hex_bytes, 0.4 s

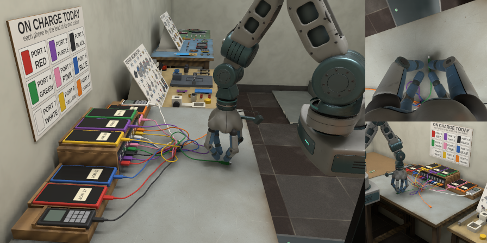R 130 497 823, 0 100 0, -91 0 -42, 22, tips 0 -20 157, 21 0 157, 0 21 157, -20 0 157. Base. Camera 530, 0 42 91, 100 0 0

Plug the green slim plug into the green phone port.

7797977EB77D75E800DC2800800800800800800800800800800800800800800800
